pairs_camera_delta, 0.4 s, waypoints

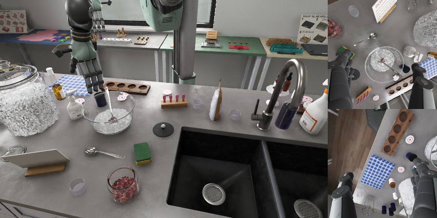R -375 -478 1118, 3 79 62, 30 58 -75, 126, tips 0 -75 145, 23 74 147, 0 74 147, -23 74 147. L -295 -114 713, -19 78 60, -75 -51 42, 126, tips 0 76 145, 23 -74 147, 0 -74 147, -23 -74 147. Base. Camera 1597, -3 -79 -62

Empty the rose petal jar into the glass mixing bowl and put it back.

R: position x=+0 y=+0 z=+1 rotation rx=-0.1 ry=+0.0 rz=+0.0 | L: position x=+32 y=+134 z=-54 rotation rx=-7.1 ry=-13.0 rz=+9.1 | base forward=+0 left=+0 turn_left=+0.0
